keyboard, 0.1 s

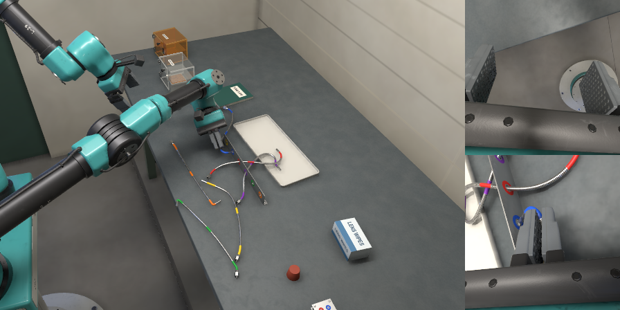R -10 911 1015, 37 63 -69, -93 33 -19, 4. L -284 759 1058, 45 88 15, -5 20 -98, 94. Camera 953, 3 69 73, 100 -4 0

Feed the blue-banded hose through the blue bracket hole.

R> d2 f3 w3 i1 l2 x4
